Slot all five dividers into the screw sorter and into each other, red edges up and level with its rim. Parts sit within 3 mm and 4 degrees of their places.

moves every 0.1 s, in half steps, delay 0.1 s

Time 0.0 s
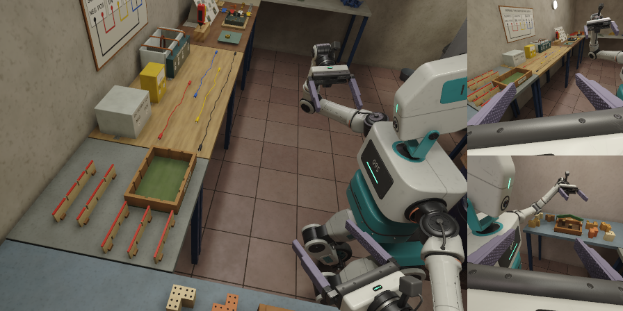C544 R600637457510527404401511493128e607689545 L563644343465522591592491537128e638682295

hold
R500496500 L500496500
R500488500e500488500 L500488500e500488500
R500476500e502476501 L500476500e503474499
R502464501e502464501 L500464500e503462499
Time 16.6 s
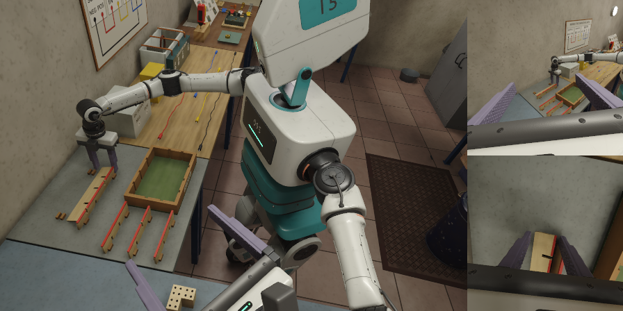C544 R399719449500600500599500485061e456650497 L487602311438522575575491565128e574640290

R500512500
R500510500
R500510500
R500512500
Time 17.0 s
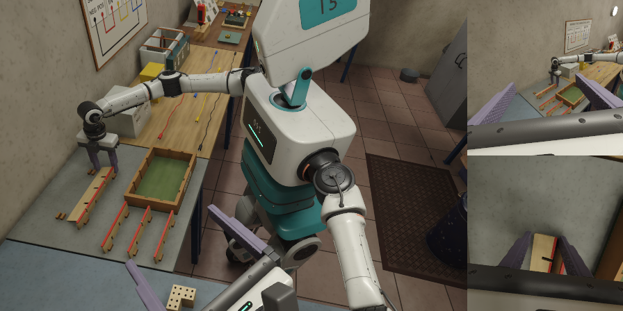C544 R399721449500600500599500485061e457651497 L487602311438522575575491565128e574640290

R500500500
hold
hold
hold
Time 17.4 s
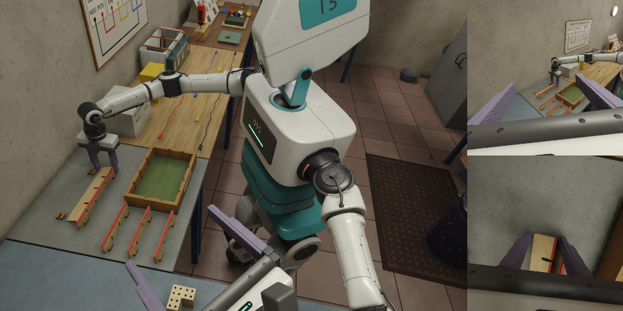C544 R399722449500600500599500485060e457651497 L487602311438522575575491565128e574640290

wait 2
R500500500500500500497
hold
R500500500500500500460
R500500500500500500460
R500500500500500500460
R500500500500500500490
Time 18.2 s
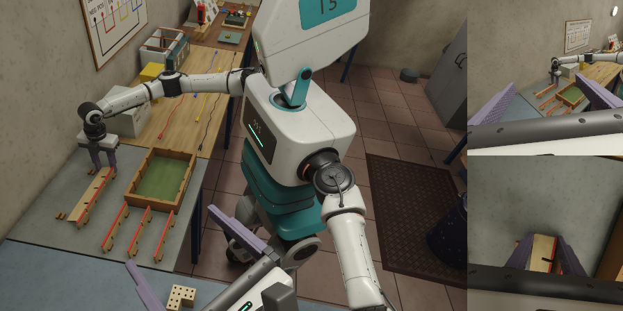C544 R399722449500600500599500485047e457651497 L487602311438522575575491565128e574640290

R500500500500500500490
R500500500500500500490
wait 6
R499496502
R499490502
R497480501
R497472501
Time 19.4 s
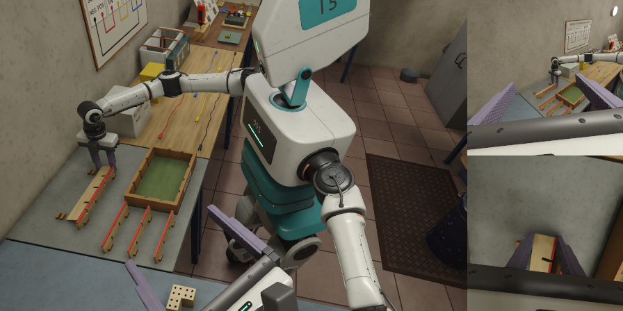C544 R399721449500600500599500485046e457650497 L487602311438522575575491565128e574640290

R496460503
R496450503
R497446501
R500450500
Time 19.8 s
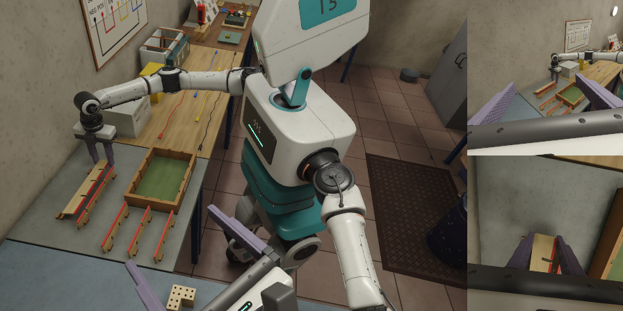C544 R398711450500600500599500485046e456647498 L487602311438522575575491565128e574640290

R500458500
R502468501
R501482498
hold
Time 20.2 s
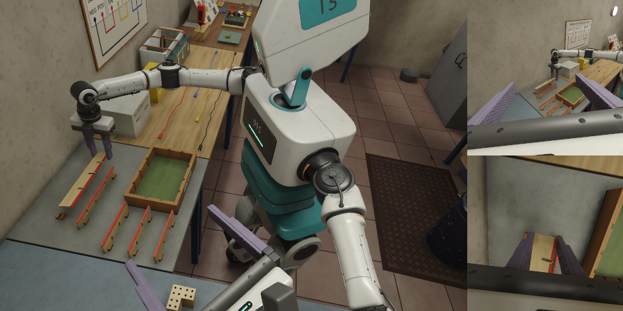C544 R398703450500600500599500485046e455643498 L487602311438522575575491565128e574640290

R500500500
hold
hold
R504498497500496500500
R508496493501490503500
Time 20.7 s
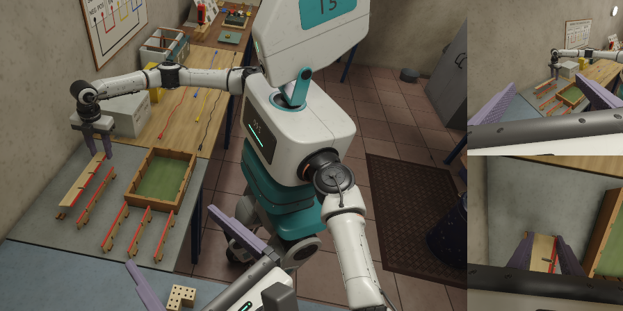C544 R398703450500600500599500486046e455643498 L487602311438522575575491565128e574640290

R517490484503472504500
R529484474504454502500
R538478465504442502500
R543476459504434505500
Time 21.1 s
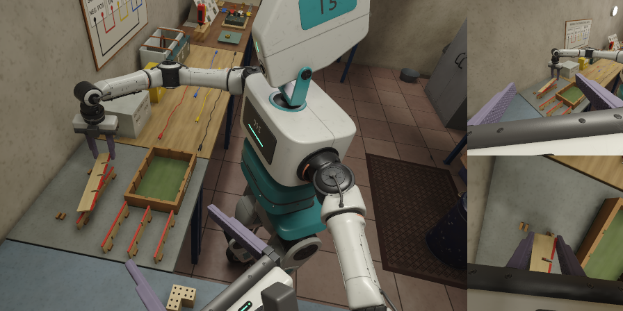C544 R403700445498600502599502511046e455642498 L487602311438522575575491565128e574640290

R544476457506430505500
R544476457504430505500
R543476455505430503500
R543478455507430504500
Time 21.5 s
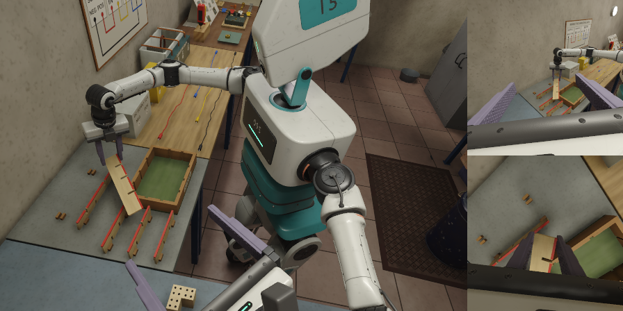C544 R413695436492600504580504560046e455640498 L487602311438522575575491565128e574640290

R543478455506430505500
R542480454504432505500
R542480452506432505500
R541480451506430505500
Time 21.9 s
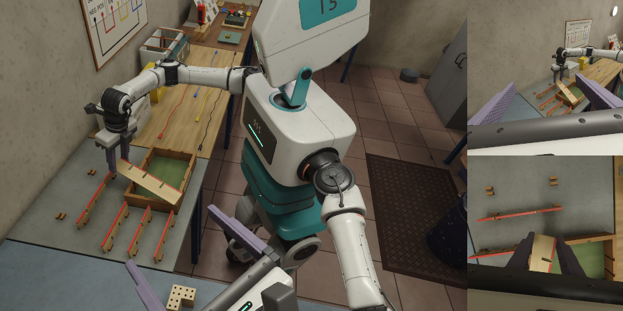C544 R422690426485599503538503593046e454638495 L487602311438522575575491565128e574640290

R542480449506430505500
R542482449505430507500
R542484448507430508500
R541484447507432508500
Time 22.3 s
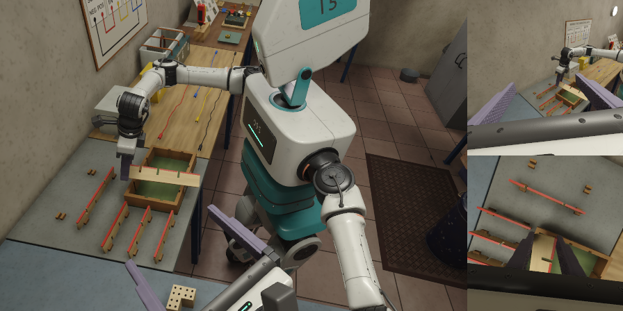C544 R431686415479598498485498599046e453636490 L487602311438522575575491565128e574640290

R541484447506432510500
R541484447508432511500 L500500500500500500460
R540484444507432513500 L495504504500500500460
R542486440507430513500 L488510510499500497460
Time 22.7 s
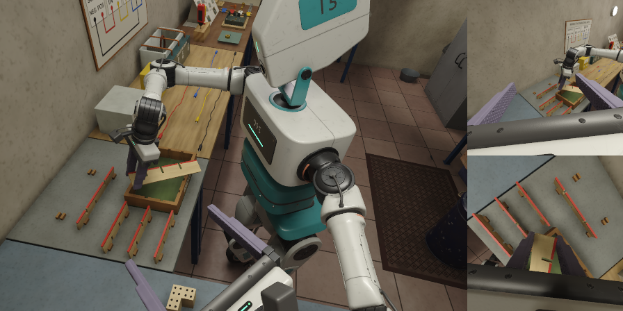C544 R440683403473596492438489578046e453633483 L487602311437522575575491565128e574640290

R542488440508430515500 L469524525498502490500
R540488439507432517500 L452538541495502484460
R538488439507434517500 L437552553495502479460
R540488439506434519500 L431560561494502477460
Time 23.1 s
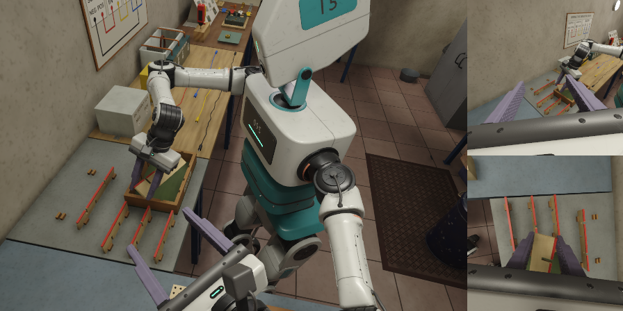C544 R449680390468593482410476536046e453630475 L479609318441529575575486565088e569641290

R541490438505432521500 L430566563492502476460
R542490436507432522500 L432566564491502473460
R541490433507434526500 L433568565491504473475
R540492431504436527500 L435568566492504471500
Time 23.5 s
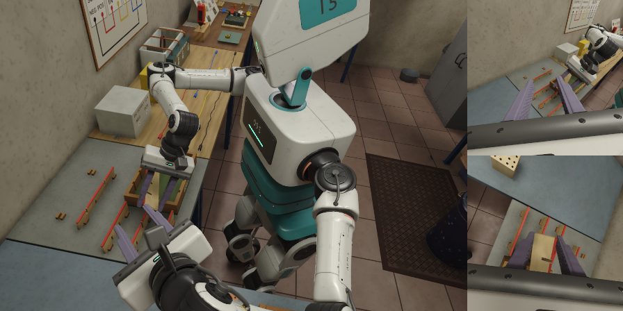C544 R458677376465589469409460486046e454628467 L464623332450544574573475564048e555642292

R541494429503436529500 L440570566491502469500
R540494431505438530500 L441572567490502468500
R536494438503446529500 L446574567490504466500
R530496446502454526500 L452576568490504463500
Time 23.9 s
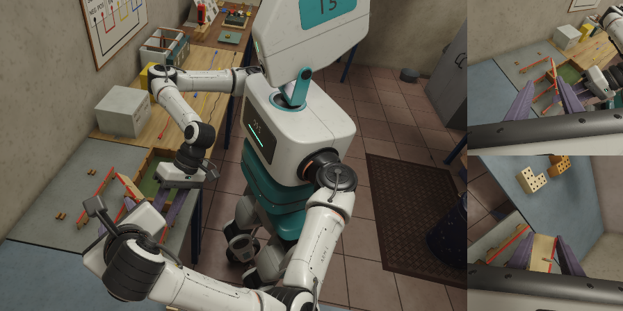C544 R467676361464582456437444447046e456625458 L450639346465560572567462564048e538641298

R520498465503470517500 L460580569489504461500
R509498482500484509500 L469580570488504458500
R504498493 L482574562485504459500
L493564553487504464500
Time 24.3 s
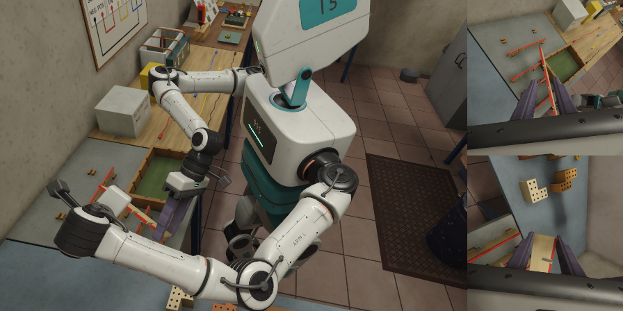C544 R471676354465578449455438436046e458624454 L442656361489573568555448565034e520639310

L501542534492502476500
L502522514496502487500
R500500500502500501500 L500508504498500495500
hold
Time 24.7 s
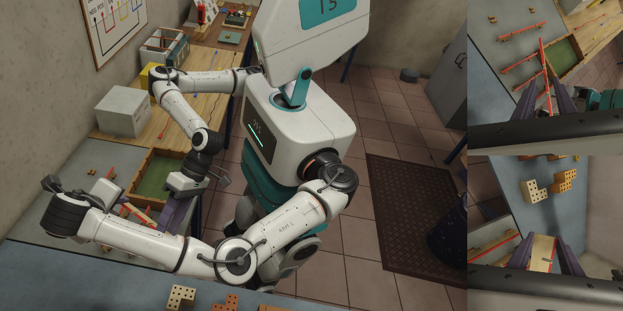C544 R471676354465578449455438436046e458624454 L442664367503577564548443567034e511637320

hold
hold
L501504503
L503508508500500500488
L505520516
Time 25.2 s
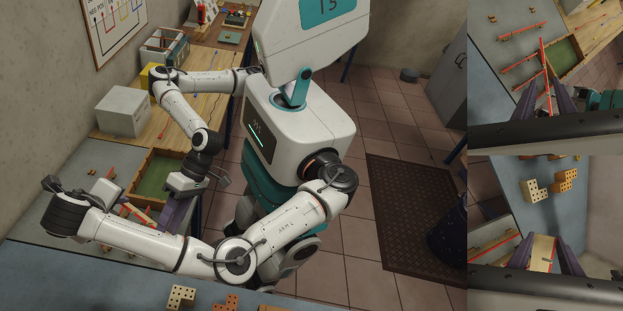C544 R471676354464579449455438435046e458624453 L442665368503577564547443567034e511637320

L506530523
L504534527501500498500
L502532528
L501524521
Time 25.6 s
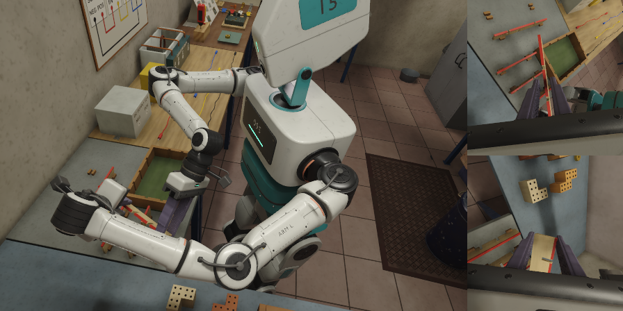C544 R471676354464579449455438435046e458624453 L443670372503577564547443567022e512641320

L502512510
hold
hold
L499500502500500500478
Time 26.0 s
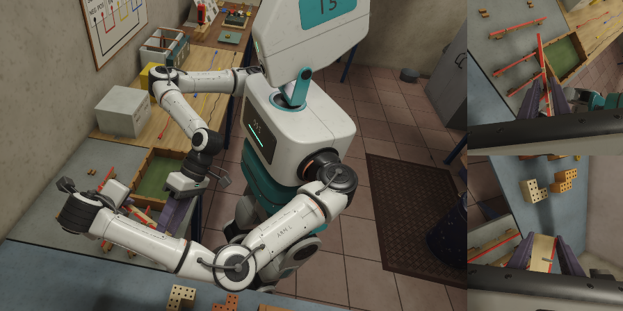C544 R471676354464579449455438435046e458624453 L443674375503577564547442567022e512644320

hold
hold
L500500500
hold
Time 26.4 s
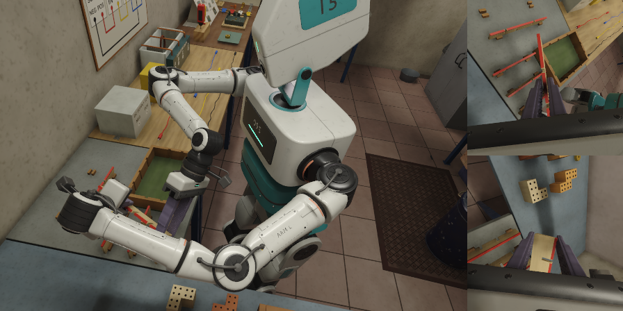C544 R471676354464579449455438435046e458624453 L443674375503577564547442567006e512644320

hold
hold
hold
R500500500500500500520
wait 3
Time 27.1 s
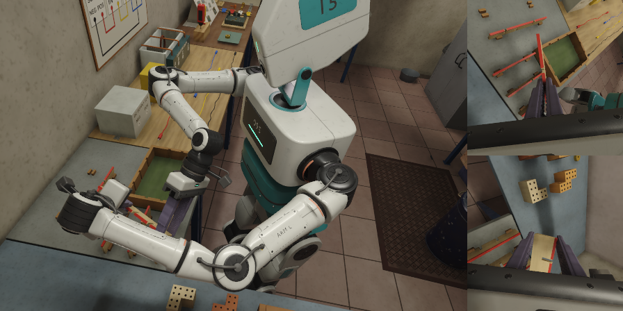C544 R471676354464578449455438436058e458624454 L443674375503577564547442567005e512644320

hold
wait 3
R501498503
R503494504
R506484510
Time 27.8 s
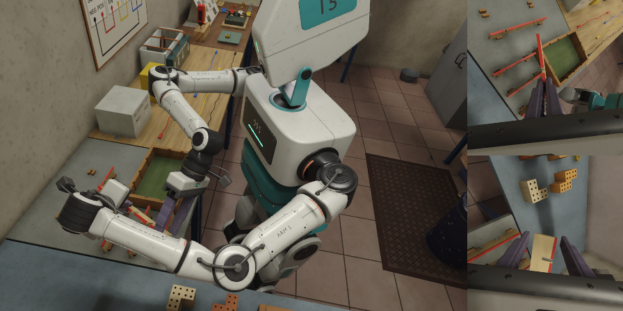C544 R471675354464578449455438436066e458624454 L443674375503577564547442567005e512644320

R511472517
R517464524
R515464528
R507472530501504498500
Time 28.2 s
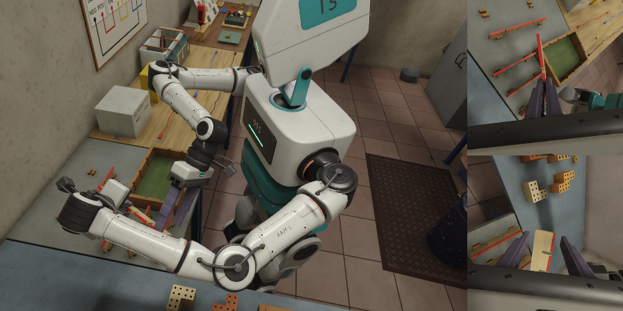C544 R474669359464578449455438436066e458620456 L443674375503577564547442567005e512644320

R492486538501508494500e493488532
R476496555499512488468e487496556
R463504578499518484500e482510579
R457508593500522482500
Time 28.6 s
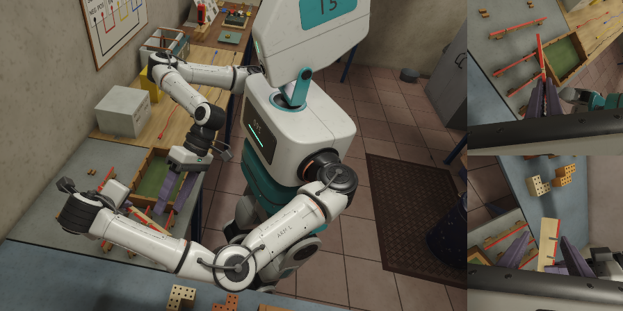C544 R471666369465580451447440439066e456618464 L443674375503577564547442567005e512644320

R455510601498524481500
R457510606499524479500 L501500503500502500500
R460510610501526480500 L503502508499504502500
R463512612501526480500 L509502527497508505500
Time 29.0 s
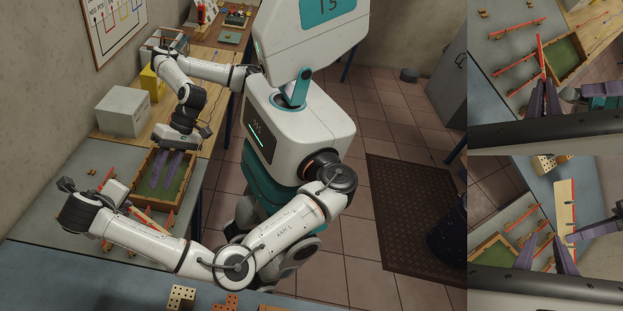C544 R461668391470584456429449451034e453623486 L443674376504577564548443567005e512644320

R468514612499526479500 L517506549495516509500
R470514615499524479500 L525508574494524512500
R474514617501524480500e552512614 L528512591494530517500
R478516619501526480500e564508609 L531516597493536519500
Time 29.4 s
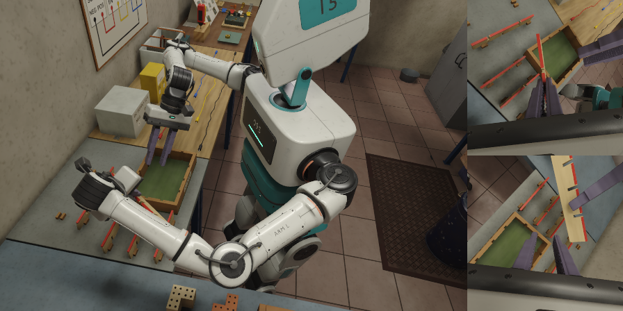C544 R454671416475588460414461466034e460628512 L447675388506580560561450561005e511645322

R479516620501526480500 L535520599492538521500
R483516622499524479500 L534524600492538521500
R486516623499524479500 L531526599494540521500
R489518627501526480500 L531530597493542523500
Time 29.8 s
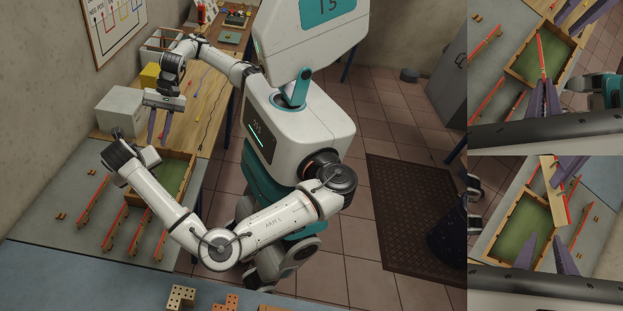C544 R450675443482591464405475484034e476631536 L454680410509585552583464543005e506647331

R493520629501526480500 L531536594490544524500
R496520631501524480500 L530542591489546526500
R501520631499524479500 L528546591491548527500
R502518620500522482500 L524548580491546527500
